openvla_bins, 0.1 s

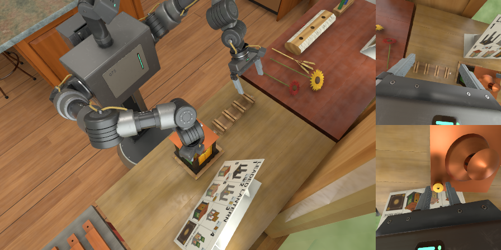R 23 117 999, 8 46 88, 50 -79 36, 36. L 246 -172 971, 43 67 61, -70 67 -25, 110. Base. Camera 1142, -8 -46 -88

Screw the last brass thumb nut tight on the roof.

127 123 117 127 129 128 83 128 128 128 128 128 128 254 128 128 128
